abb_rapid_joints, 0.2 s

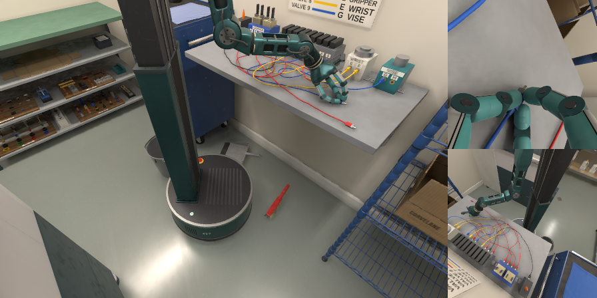R joints -3 3 82 5 -40 89, 547 -54 899, 57 -56 -59, -40 -83 40, 5, tips 0 -10 149, 9 5 153, -11 6 150. Torso joints 827. Base. Camera 162 -794 1391, -5 69 -72, 100 4 -3
MoveAbsJ [-3.3,2.5,82.4,5.1,-40.4,89.0], vmax, fine, tool0;
g_MoveTo 5.1;
Set_thumb [0.0,-9.5,149.0];
Set_index [9.1,5.3,153.4];
Set_middle [-10.8,6.3,149.9];
Set_torso [826.7];
Set_base [0.0,0.0,0.0];

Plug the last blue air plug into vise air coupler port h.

MoveAbsJ [-3.2,1.9,85.7,5.4,-43.7,89.0], vmax, fine, tool0;
g_MoveTo 12.6;
Set_thumb [0.0,12.1,134.8];
Set_index [8.4,5.6,153.2];
Set_middle [19.0,-10.8,123.8];
